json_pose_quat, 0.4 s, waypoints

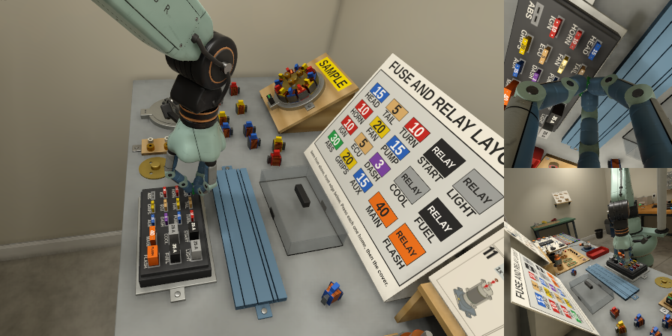R 381 259 82, -6 1 -100, 99 -9 -7, 0, tips 0 -9 145, 5 4 144, -4 5 143. Base. Camera 311 -172 520, 29 69 -66, 95 -31 9
{"arm": {"position": [0.381, 0.259, 0.082], "rotation": [0.025, -0.739, -0.673, 0.021], "gripper": 0.000, "thumb": [0.000, -0.009, 0.145], "index": [0.005, 0.004, 0.144], "middle": [-0.004, 0.005, 0.143]}, "base": [0.000, 0.000, 0.000]}

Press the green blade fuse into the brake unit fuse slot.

{"arm": {"position": [0.314, 0.289, 0.074], "rotation": [0.025, -0.739, -0.673, 0.024], "gripper": 0.049, "thumb": [0.000, 0.025, 0.117], "index": [-0.032, -0.019, 0.100], "middle": [0.031, -0.018, 0.100]}, "base": [-0.001, 0.000, 0.000]}
